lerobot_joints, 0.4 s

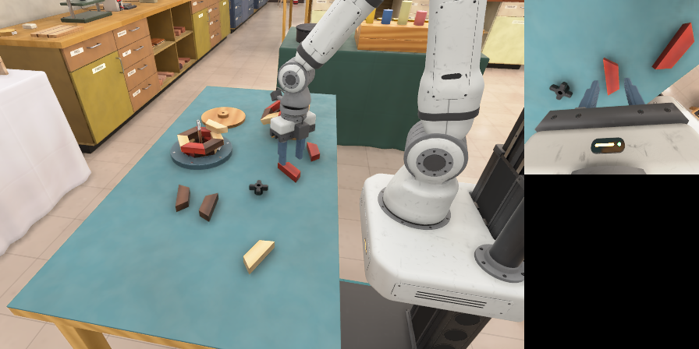R joints 14 6 139 0 35 31, 373 -77 55, 0 0 -100, -71 -70 0, 46. Torso joints 434. Base. Camera 313 629 513, 16 -79 -59, -98 -19 0
{"j1.pos": 13.8, "j2.pos": 5.8, "j3.pos": 139.0, "j4.pos": 0.1, "j5.pos": 35.3, "j6.pos": 31.5, "grip.pos": 42, "t1.pos": 434.3, "forward.pos": 0.0, "left.pos": 0.0, "turn_left.pos": 0.0}

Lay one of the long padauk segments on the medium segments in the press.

{"j1.pos": 13.8, "j2.pos": 5.5, "j3.pos": 139.5, "j4.pos": 0.2, "j5.pos": 34.8, "j6.pos": 31.7, "grip.pos": 42, "t1.pos": 434.3, "forward.pos": -0.1, "left.pos": 0.0, "turn_left.pos": 0.0}
